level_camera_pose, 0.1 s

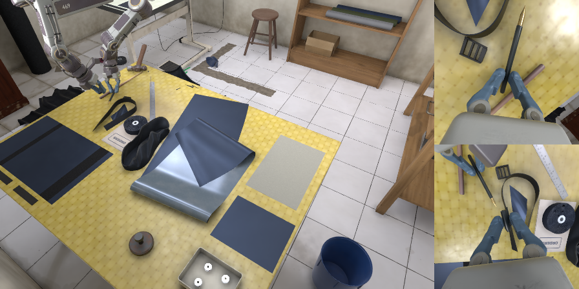R -518 722 1033, 31 91 27, 94 -24 -25, 11. L -515 811 1162, -2 95 -32, -100 0 5, 7. Base. Camera 846, 0 72 69, 100 0 0
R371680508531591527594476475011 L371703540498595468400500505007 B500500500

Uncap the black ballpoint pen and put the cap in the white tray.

R371680508531591527594475475000 L371707540498594467400500504000
